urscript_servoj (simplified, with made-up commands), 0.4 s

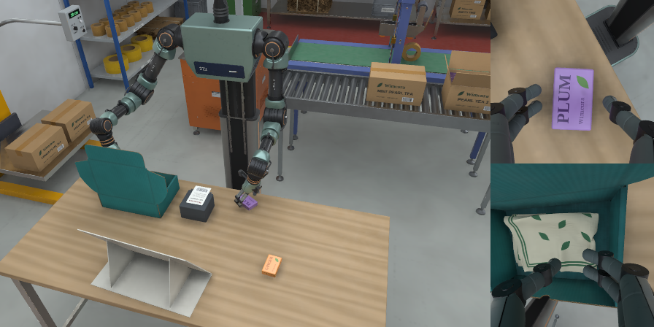R joints 7 33 88 45 -89 90, 475 -386 141, 11 20 -97, 0 -98 -21, 27, tips 0 -23 145, 12 21 147, -12 21 146. L joints 2 2 83 18 -96 -32, 387 186 35, -17 -27 -95, -85 53 0, 78, tips 0 48 146, 12 -47 147, -12 -47 147. Torso joints 881. Base. Camera 1665 612 1297, -74 -25 -62, -29 96 -4
right: servoj([0.1204, 0.5730, 1.5365, 0.7785, -1.5566, 1.5661])
right: rq_move(201)
right: set_thumb([0.000, -0.023, 0.145])
right: set_index([0.012, 0.021, 0.147])
right: set_middle([-0.012, 0.021, 0.146])
left: servoj([0.0433, 0.0353, 1.4521, 0.3150, -1.6727, -0.5549])
left: rq_move(97)
left: set_thumb([0.000, 0.048, 0.146])
left: set_index([0.012, -0.047, 0.147])
left: set_middle([-0.012, -0.047, 0.147])
set_torso([0.881])
set_base([0.000, 0.000, 0.0000])

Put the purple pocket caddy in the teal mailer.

right: servoj([0.1215, 0.5723, 1.5351, 0.7775, -1.5571, 1.5654])
right: rq_move(202)
right: set_thumb([0.000, -0.022, 0.145])
right: set_index([0.012, 0.022, 0.147])
right: set_middle([-0.012, 0.021, 0.147])
left: servoj([0.0489, 0.0331, 1.3987, 0.3109, -1.6251, -0.5700])
left: set_thumb([0.000, 0.048, 0.145])
set_base([0.000, 0.000, 0.0001])
